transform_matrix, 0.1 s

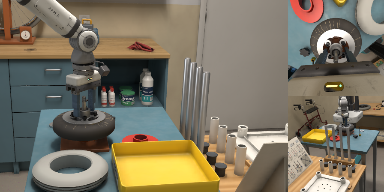R 547 235 115, 0 0 -100, -70 -72 0, 56. Base. Camera 511 -932 534, 18 94 -30, 98 -18 4
matrix: 0.717 -0.697 -0.001 0.547 -0.697 -0.717 0.001 0.235 -0.001 -0.001 -1.000 0.115; gripper: 0.056
base: 0.000 0.000 0.000

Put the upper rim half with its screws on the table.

matrix: 0.718 -0.696 0.001 0.547 -0.696 -0.718 0.001 0.235 0.000 -0.002 -1.000 0.112; gripper: 0.026
